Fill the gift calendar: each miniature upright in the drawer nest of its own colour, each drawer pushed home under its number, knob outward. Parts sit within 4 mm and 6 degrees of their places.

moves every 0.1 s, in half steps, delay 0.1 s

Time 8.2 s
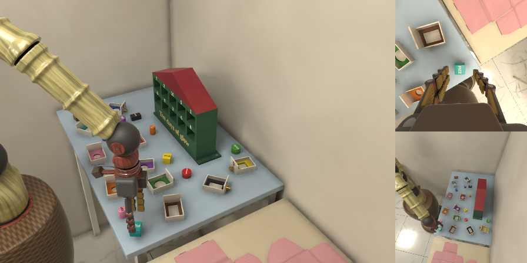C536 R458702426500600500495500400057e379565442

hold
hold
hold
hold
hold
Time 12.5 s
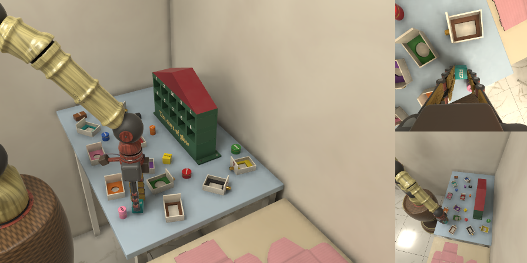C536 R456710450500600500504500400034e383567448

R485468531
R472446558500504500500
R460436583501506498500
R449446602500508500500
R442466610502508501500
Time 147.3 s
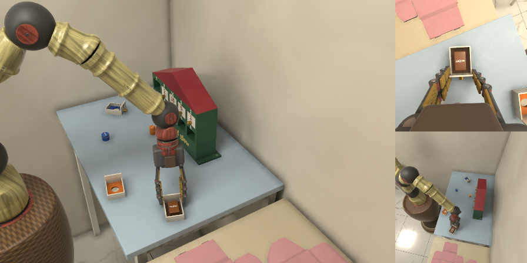C536 R483712458505597475402500480056e403574460

R466458580500468500500
R460444599500458500500
R454434610500448500500
R453424611502440501500
R453418611501436503500
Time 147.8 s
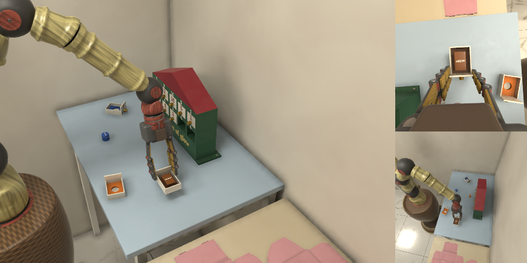C536 R474701479514596477414500450056e390568464

R453418611501436503500
R455428612502436501500
R456438611502436501500
R456446611501436503500
R457458612501434503500
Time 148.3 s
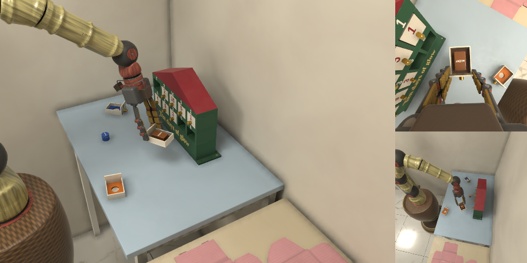C536 R461681513525596490463500407056e372561464

R457468612502434501500
R460480611502436501500
R460486611503436502500
R460494611503440502500
R464496608502448501500
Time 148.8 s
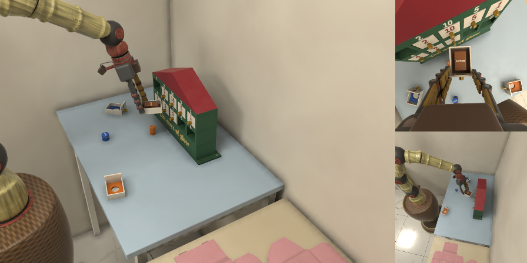C536 R450675543525597505522499402056e370562470

R469498595502460501500
R476498578502470501500
R486496554503480499500
R492496530503490499500
R498494512
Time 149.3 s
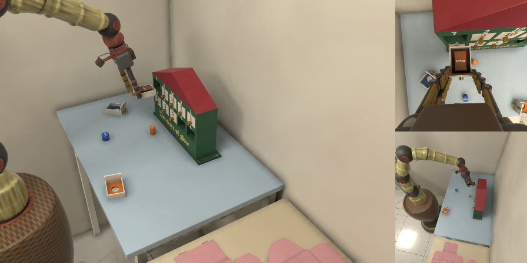C536 R443675565523597512549499413056e373564478

hold
R501496498
hold
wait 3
R503498495
hold
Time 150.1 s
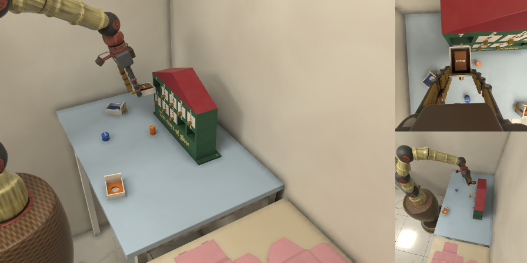C536 R443675566523597513550500413056e373564479

hold
R500496496
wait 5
R502496497
R505496498
R516496504500502500500
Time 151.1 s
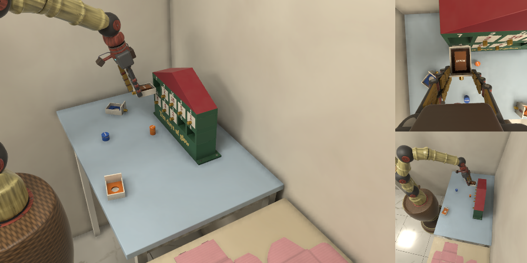C536 R443675565523597513550500413056e373564478

R526496510
R537498516
R543498522
R541500521
R537500516
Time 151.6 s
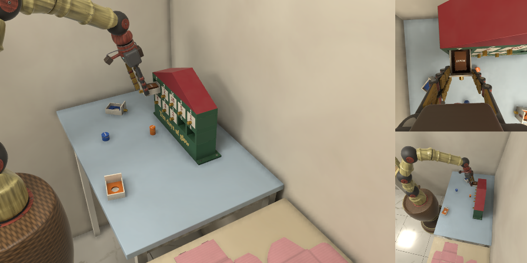C536 R451676569522597512549500413056e378567484

R526500510
R515498506
R504498500
hold
hold
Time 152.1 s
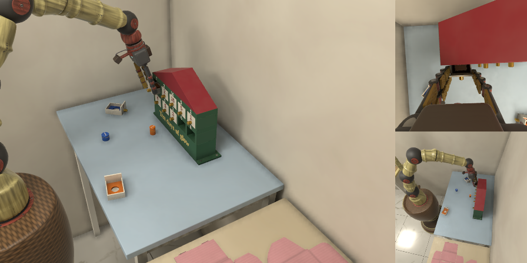C536 R457677573523597512549500413056e382569487

hold
hold
R501498498499500502510
R503496499500500500507
hold
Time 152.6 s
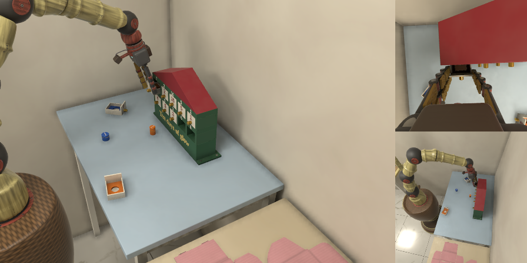C536 R457677573522597512549500413056e382569488

hold
R500496496
R498496495
R490494490
R477492484
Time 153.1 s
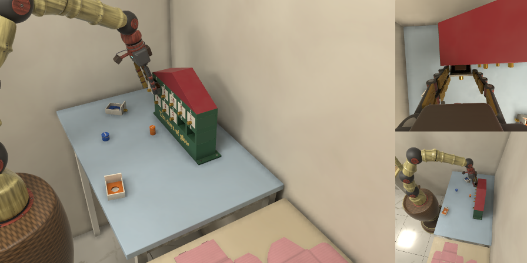C536 R457676573523597512549500413063e382569488

R466490479
R465488476
R481490473502498501500
R501494473
R517498478
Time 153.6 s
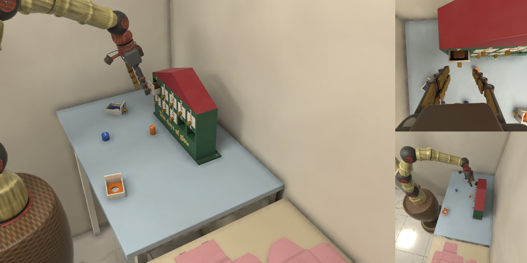C536 R451675567523596513550500413063e377566481

R525498484
R530496496
R532496509
R527496513
R522498510
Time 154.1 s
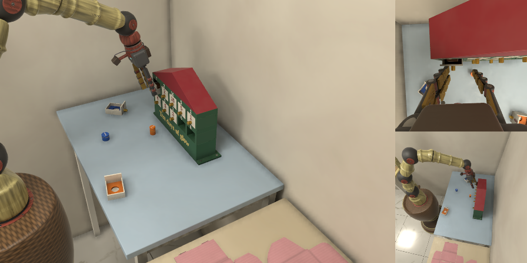C536 R459675567522597513550500413063e381567483

R516496504
R511496501
hold
hold
R501496498
hold
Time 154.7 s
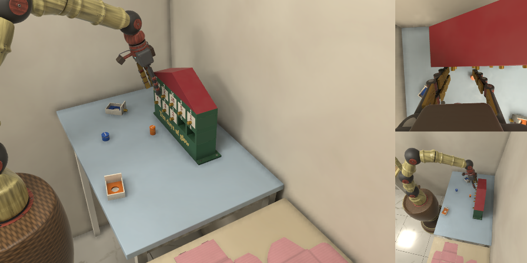C536 R461675568522597513550500413063e382568485

hold
R489496491500502500474
R476498482499504502500
R459506467498508503500
R453518453496516507500
R475540447495524513500
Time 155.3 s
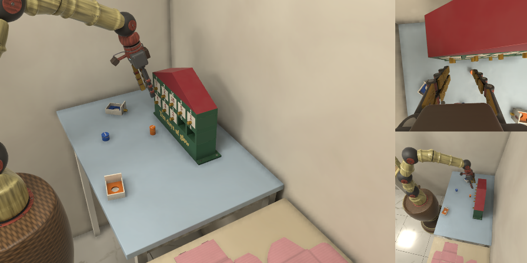C536 R455676564521597511546500411062e380567482

R506560448494532519500
R531576453493536521500
R541576461493538521500
R528566475496532519500
R511554485499526513500
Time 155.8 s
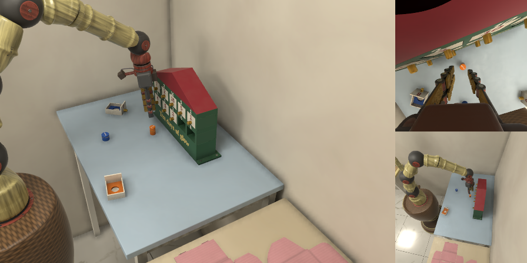C536 R459696552504600501514500401037e391573487

R499536493500516509500
R498520496500508504500
R501506498
R501500498
hold
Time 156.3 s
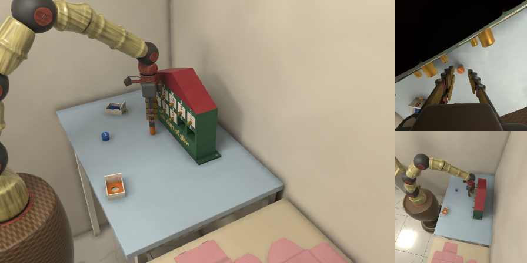C536 R460702551500600500505500400037e395576490

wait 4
R498496499
hold
hold
hold
R498504499
R497514498
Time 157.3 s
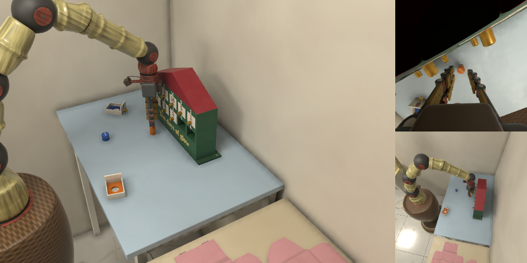C536 R459702552500600500506500400037e395576490

R497524498
R498528499
R499522497
R499512497500502500484
R499502497
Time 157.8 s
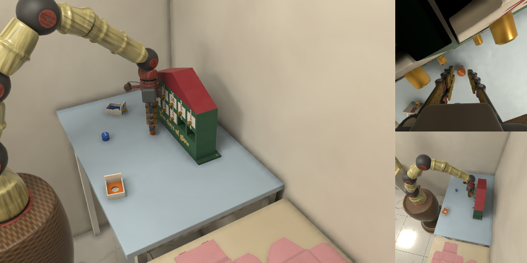C536 R459708552500600500505500400037e397579492

hold
hold
hold
hold
hold
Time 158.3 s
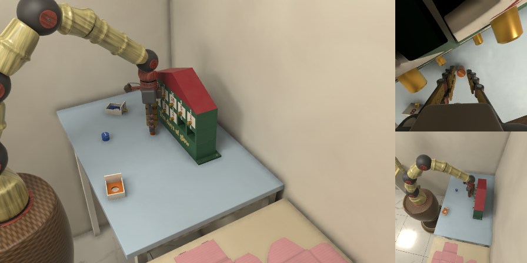C536 R459709552500600500505500400028e397579492

R499498497
R499498497500500500496
hold
hold
R496486486500504500500
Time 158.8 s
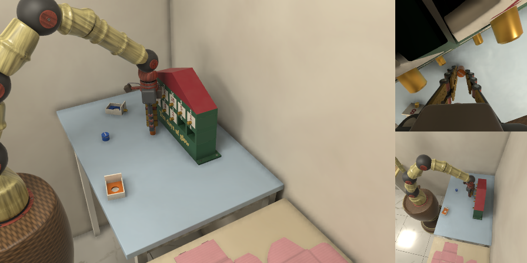C536 R459709552500600500505500400023e397579492

R491472472500508500500
R482450446500518500500
R474438423500528500500
R470442403500538500500
R467458392499548502500
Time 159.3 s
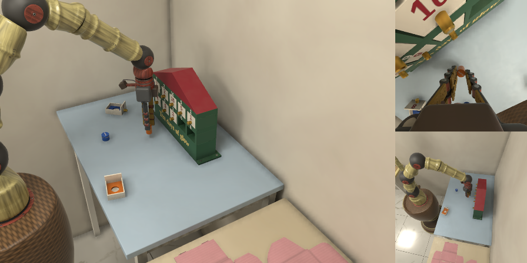C536 R455700541500600500492500400023e390572483

R466478389499556502500
R466492389499558502500
R466498386496560502500
R466498386497560501500
R466498386497560501500
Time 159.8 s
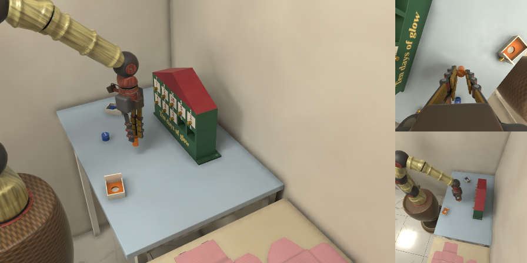C536 R445695509500600501440501420023e373562461

R467498384497560501500
R470498386497556501500
R473498390497550501500
R478500405497540501500
R483502421497530501500
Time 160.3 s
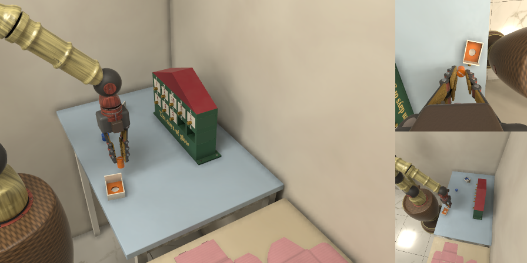C536 R437695480500600501409501459023e360560451

R490506444497520501500
R495510465497512501500
hold
R498502495
hold
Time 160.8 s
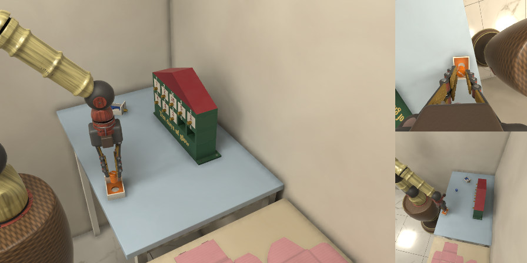C536 R435697470500600500404500472023e358560450

hold
hold
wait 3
R498504499
R497514501
R496526502
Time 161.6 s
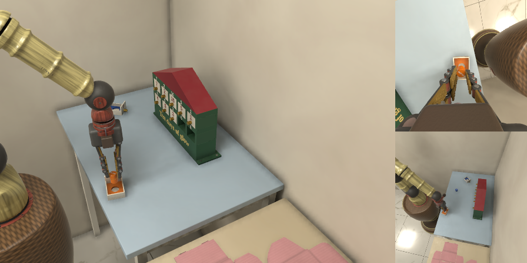C536 R435698470500600500404500472023e360560450

R496534502
R497534501
R497530498
R497518498
R498508499
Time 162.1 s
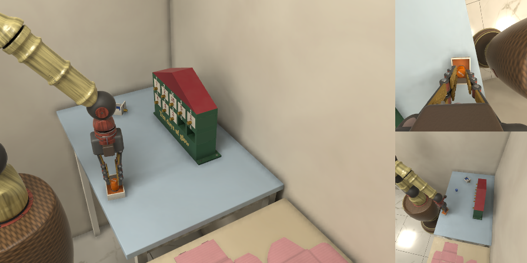C536 R435707470500600500404500472023e366562452

R498502499
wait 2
R498498499500500500540
R498498499500500500540
R498498499500500500540
R498498499500500500540
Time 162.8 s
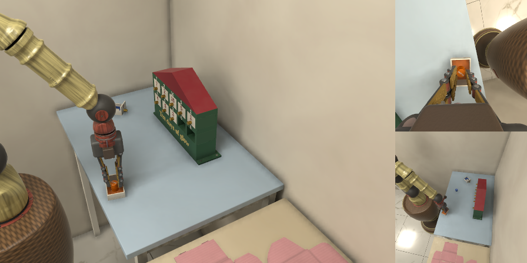C536 R435708470500600500404500472023e366562452

R498498499500500500540
R498498499500500500540
hold
hold
hold
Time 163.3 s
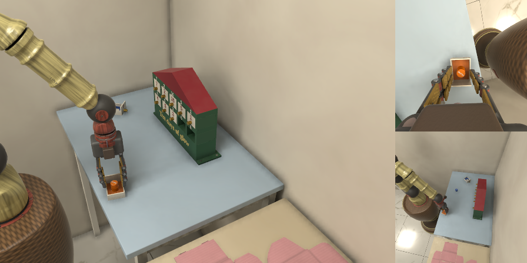C536 R435708470500600500404500472057e366562452

hold
hold
hold
R496502507495502497500
R495508518485502494500
R489516531474500492500
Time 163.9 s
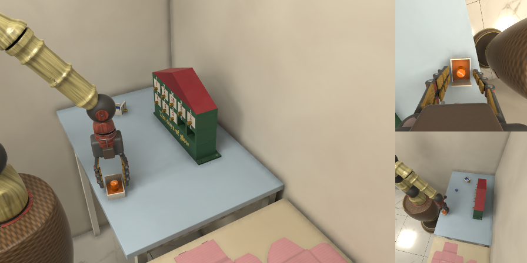C536 R435708471501600498404500472065e366562452

R488518541470500492500
R489514535474500492500
R492508518482500495488
R496502507
R498500499
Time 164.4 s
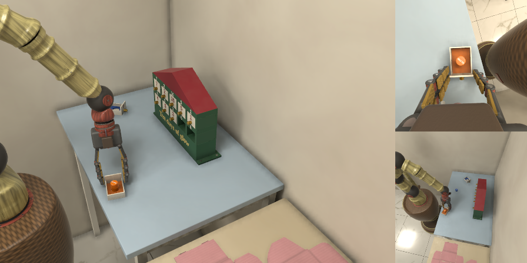C536 R432713479507596475404500472065e372565461

hold
hold
hold
hold
R498498499
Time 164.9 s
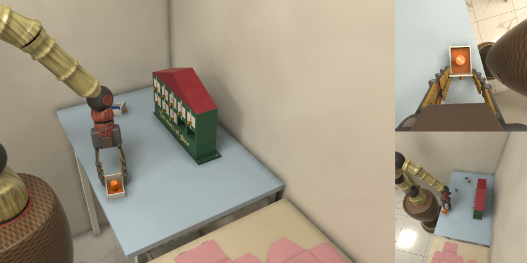C536 R432713479507597475404500472056e372565461

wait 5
R498500499
hold
hold
R505492507500490500500
R515482518500476500500
R530464536500454500500
R543446550500434500500
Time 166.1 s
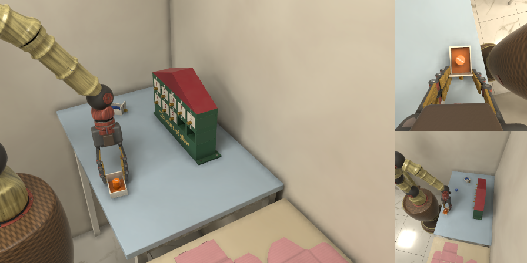C536 R434711481509597476407500464056e371565461

R557434565500420500500
R566434574500412500500
R570442579500408500500
R569454576501406498500
R568468571501408498500
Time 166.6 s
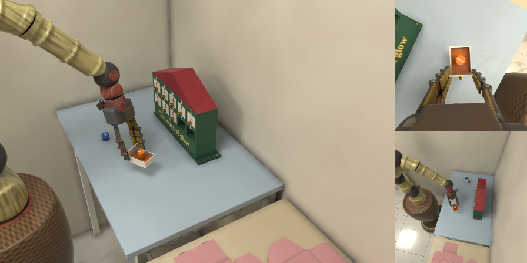C536 R451695501524597490464499407056e370562461

R565478567501412498500
R559490559500418500500
R550496549501424498500
R536498534503442499500
R521496519503464499500
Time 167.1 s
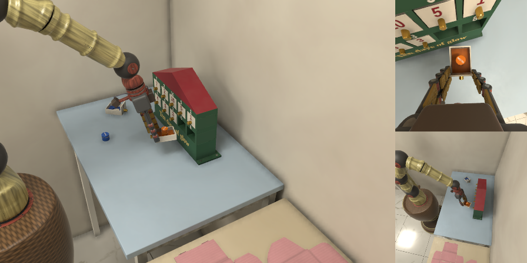C536 R466692517524597508534499406056e378563465

R509496508501482498500
hold
hold
hold
hold
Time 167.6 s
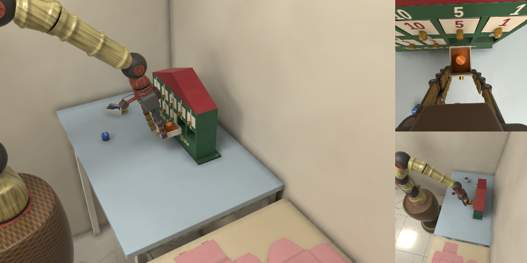C536 R469692520523597513550500413056e381564466

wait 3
R500498500
R503498499
R513498505
R524498511
R536498518
